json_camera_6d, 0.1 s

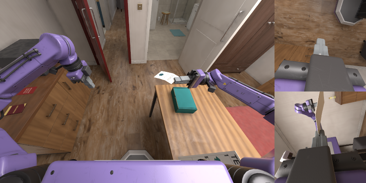R 206 -58 480, -100 7 -5, 0 62 79, 0. L -243 -31 483, 14 58 80, 0 81 -59, 0. Base. Head 0 52. Camera 717, 0 -62 -79
{"right": {"position": [0.206, -0.058, 0.480], "rotation": [-0.088, -0.785, 0.614, 0.002, 0.616, 0.788], "gripper": 0.000}, "left": {"position": [-0.243, -0.031, 0.483], "rotation": [0.991, -0.082, -0.109, 0.003, 0.809, -0.588], "gripper": 0.000}, "base": [0.000, 0.000, 0.000], "head": [-0.001, 0.907]}

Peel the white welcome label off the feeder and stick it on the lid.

{"right": {"position": [0.207, -0.058, 0.480], "rotation": [-0.088, -0.785, 0.614, 0.001, 0.616, 0.788], "gripper": 0.000}, "left": {"position": [-0.242, -0.032, 0.482], "rotation": [0.991, -0.082, -0.109, 0.002, 0.809, -0.588], "gripper": 0.000}, "base": [0.000, 0.000, 0.035], "head": [0.001, 0.907]}
